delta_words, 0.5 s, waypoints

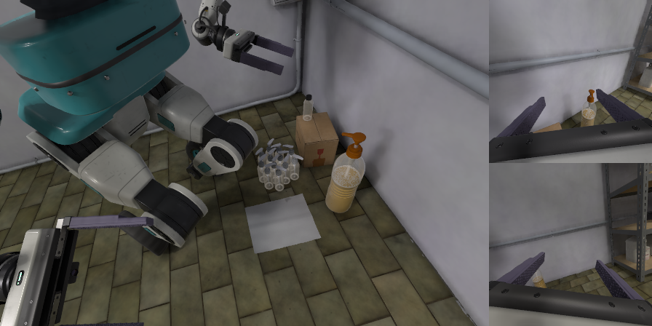R -203 324 90, 100 7 2, -1 33 -94, 128. L 67 329 652, 89 29 -36, -33 -14 -93, 128. Camera 833, -11 76 64, 99 15 0

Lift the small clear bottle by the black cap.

R down 20 L down 20
